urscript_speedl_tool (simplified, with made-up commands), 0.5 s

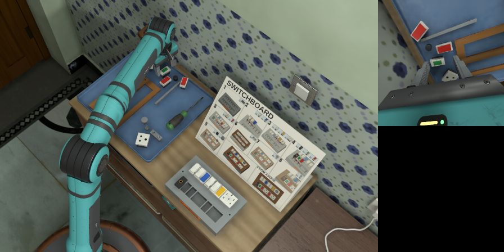R -96 1414 1021, 0 100 0, -75 0 -66, 59. Camera 1500, 0 88 47, 100 0 0

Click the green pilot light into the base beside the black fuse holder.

speedl(in_tool([-0.011, -0.008, 0.027, 0.01, 0.00, 0.01]), a=5)
rq_move(119)
